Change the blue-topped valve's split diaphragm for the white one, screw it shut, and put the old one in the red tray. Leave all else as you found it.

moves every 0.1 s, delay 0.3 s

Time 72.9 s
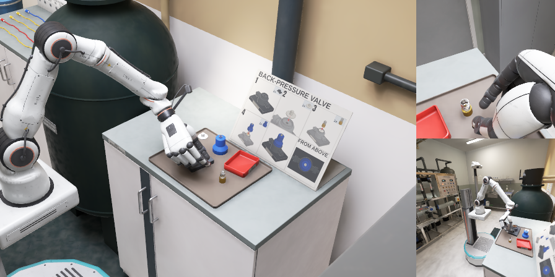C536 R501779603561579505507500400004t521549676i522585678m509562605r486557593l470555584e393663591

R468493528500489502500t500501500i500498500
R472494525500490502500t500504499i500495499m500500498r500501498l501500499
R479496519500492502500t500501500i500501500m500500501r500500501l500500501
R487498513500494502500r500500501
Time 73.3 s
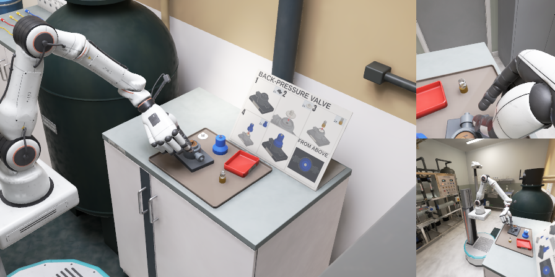C536 R486775616558580514524499403001t521549676i523582678m509562605r486557593l470555584e381657588

R493500508l500500501
hold
hold
hold
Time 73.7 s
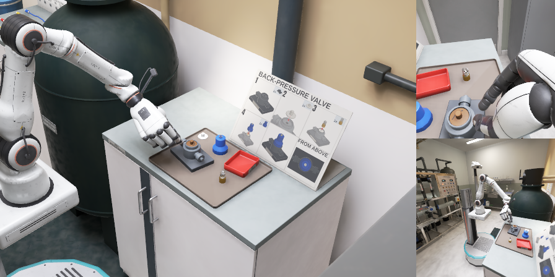C536 R477773623555581520534499406000t521551676i523582678m509562606r486557594l469555585e374655585

R507501504
R514502507
R523504509500500500500
R526506510
R520509508
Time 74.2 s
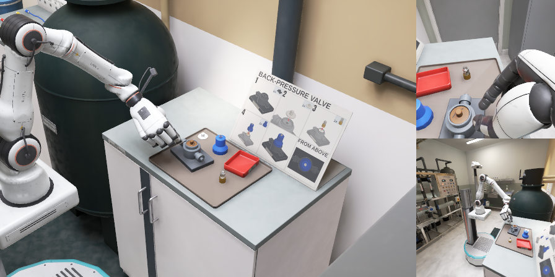C536 R478773624554582520535500406001t521550676i523583678m509562606r486557594l470555585e374655585

R511512505
R504511503
R501508502t500502500i500497500
Ri500497499m500500499
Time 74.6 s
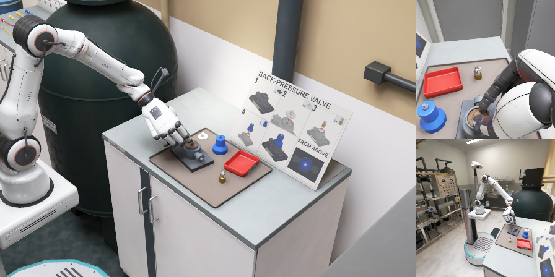C536 R487776627554582520535500406001t521550676i523583678m509562606r486557594l470555585e381658590

R500506501500500500500t500506499i501493498m500500497r500501497l501500498
Ri501494498m500499495r500500496l501500496
Rr500500496
Rm500500495r500500496l500501496
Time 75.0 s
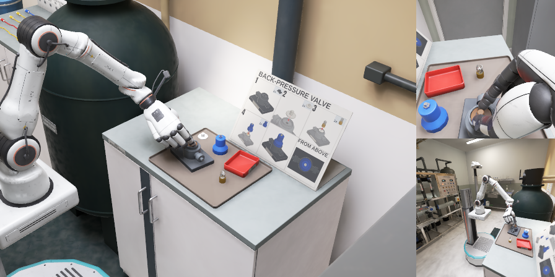C536 R488778628555581520535500406001t522550676i523582679m509562606r486557594l470555585e383659592

hold
R501505502m500500497r500501498
R501503502t499504499i500496499m500499500r500501500l501500501
R501501502t499501500i500499500m500500503r500500503l500500502
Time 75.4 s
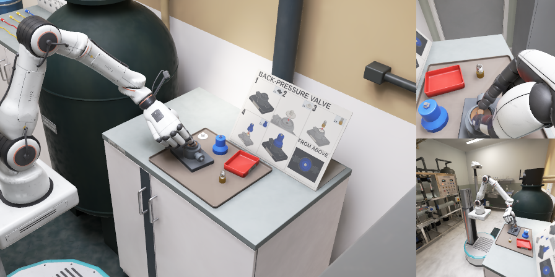C536 R488778628555581521535501406000t522550677i523582678m509562601r486557589l470556581e383659591

Rt499499500i499501500m500499505r500501504l500499505
R500501501i500501500r500500503
R500502501i500501500m499500503r500500503
R500503502i501497500m499501503
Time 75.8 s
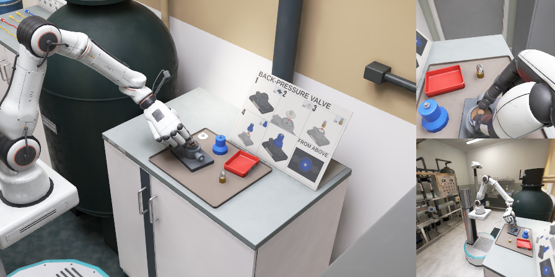C536 R488778628554581521535501406000t521550677i523582678m509562600r486558589l470556581e383659591

Ri501495500r500499502
hold
Rt500504499i500496498m500500499
Rt500507498i500494497m500500496r500501497l501501497
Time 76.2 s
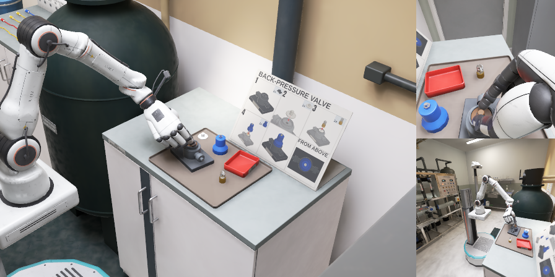C536 R488778628555581521535501406001t522550676i523582679m509562605r486558593l469555584e383659591

Rt501508498i501493497m500499495r500500496l501501496
Rt500509497i501492497m500500495r500500496
Rm500500495r500500496l500501497
Rm500500496r500500496l500501497
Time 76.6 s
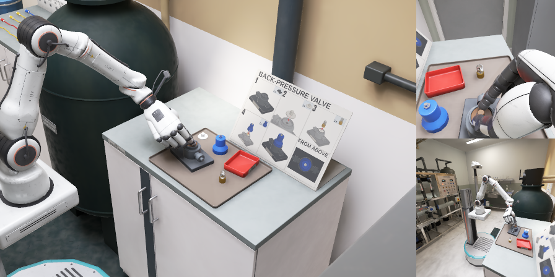C536 R489778628555581521535501406000t522550676i523581678m509562603r486557592l470556583e383659591

R499502501t500509498i501492498m500500496r499500496l500501497
R499499501t500510497i501491497m500500496r499501496l500501497
R500495501t500511497i502490497m500500496r500501496l500501497
R504488500t500510497m500500496r500501496l500501497
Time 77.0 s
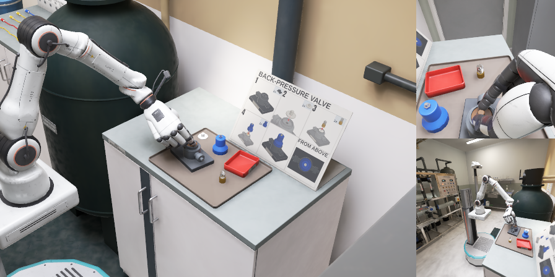C536 R489778628555581521535501406000t522550676i523580678m509562598r486557587l470557578e383659591

R510483498500502500500t500506498i501495498m500500496r500501497l500501497
R525485494500506500500t500505499i500496499m500501497r499502498
R540491491500508500500m500501499l501500500
R548497489499510500500t501506498i501494498
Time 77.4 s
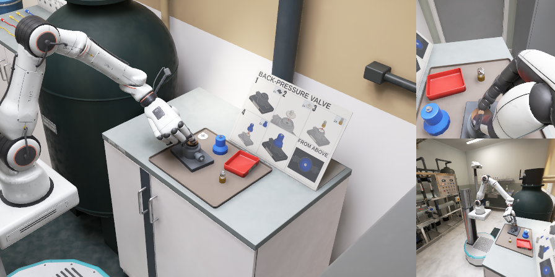C536 R490774627555581520534501406000t522551676i523580678m509563593r486558582l469559575e382658590

R551499488499511499500t501507498i501492497m500500499r500501499l501500500
R551506488500510499500t501508498i501491497l500500499
R547514488500509499500t501510497i501490497m500500498r500501498
R542522490500509499500t501511497i502490497
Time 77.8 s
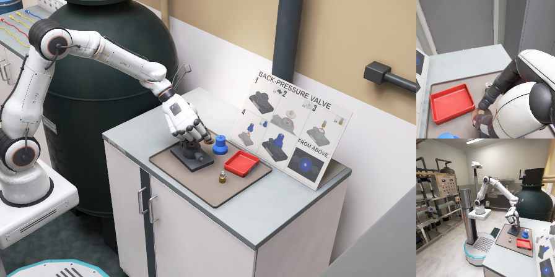C536 R507770623556582513522500402000t522551676i523581678m509563591r485560581l469559574e390662593

R533525493500507499500t501512496i502489496r500501499
R524522495500505499500
R515515497500503499500
R507508500t501511497
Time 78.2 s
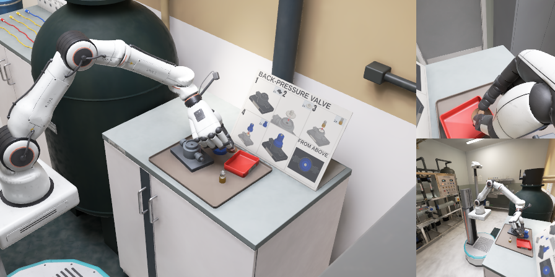C536 R527777617557582506509501400000t522551676i523580678m509564590r486560580l469559573e406673598

Rt501509498i501491497l501500499
R500500502t501505499i501495499
Rt501505499i501496499m500500501l501500500
R501501502r500500501l501500502
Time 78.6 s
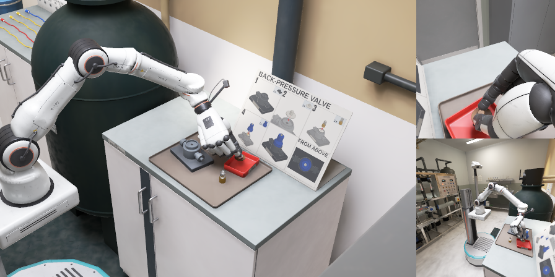C536 R533783616557582503505501400000t522551676i523580678m509564590r486561580l469559573e413680601

R506505502499500499500m500500502r500499502
R511510502l501499502
R511518502
R507521502
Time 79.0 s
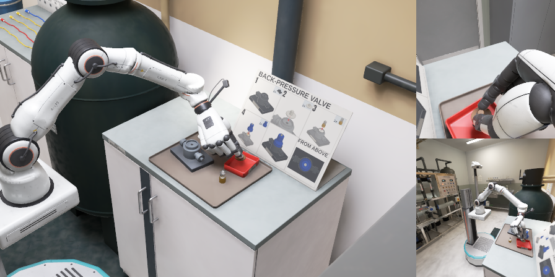C536 R533783616558581503505501400000t522551676i523581678m509564590r486561580l469559573e413680601

R502519502i500494498m500500501
R501512501t501505499i500495499
R500505501t500502500i500498500m500499500
Rt500499500i500501500m500500499
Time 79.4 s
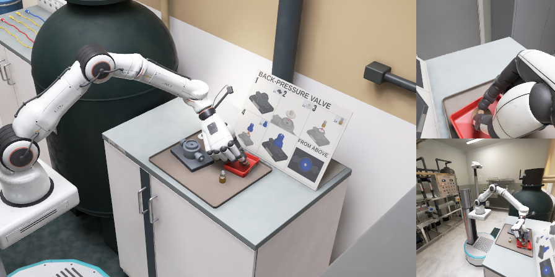C536 R537790616558581503505500400000t522551677i523581678m509564591r486560582l469558574e417686602

Ri500501500
Rt500498500i500502500
Rt500498500i500503500
Rt500497500i500504500
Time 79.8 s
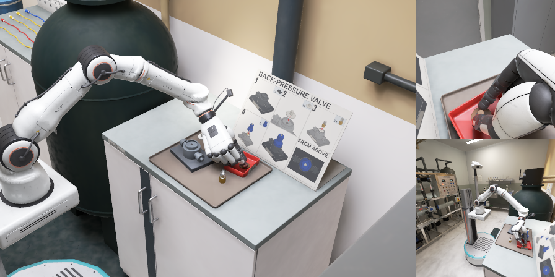C536 R537792616558581503505500400001t522550677i523582678m509563592r486560582l469558574e418687603

Rm500498504r500499503l500499502
Ri499503500m500498506r500500505l501497504
Rm500499505r500499505l501498507
Rm500497506
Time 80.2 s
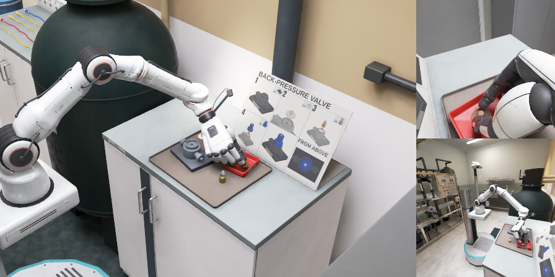C536 R537792616558581503505500400006t522547677i523585678m509563591r486560582l469558574e418687603

Rm500498505r500500503l500500505
Rm500499505r500500503
R500500502l500500503
Rm500501503r499500503
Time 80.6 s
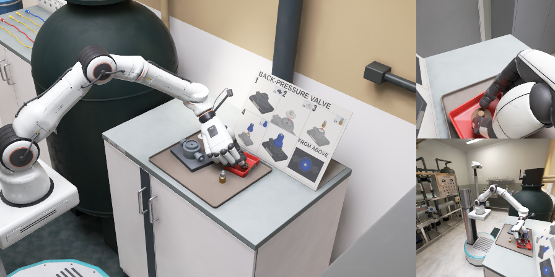C536 R537792616558581503505500400006t522546677i522587678m509560599r486559587l470556581e418687603

hold
Rm499501502r500499502
R500500501m499501502
R500496501m500502502r500499501
R499489501t500503500i500496500m500501501r500499501
R497480503499501500500t500503499i500496499
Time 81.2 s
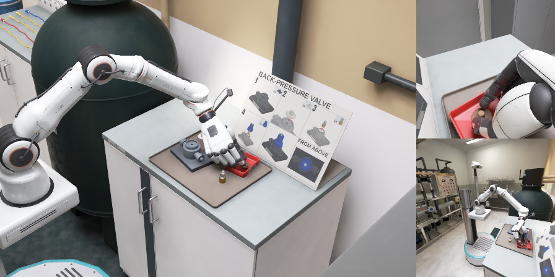C536 R537792616558581503505500400006t522546677i522587678m509560604r485559592l469556585e418687603

R494474508499502500500t500507498i501493498m500500497r500500498l501500498
R485472519500504500500t500501500i500499500m499500500r500500501l501500500
R475474529500506499500t500503499i500496499m500500499r500500499l501500499
R469478535500507499500t501506498i501493498m500500496r500501496l500501497
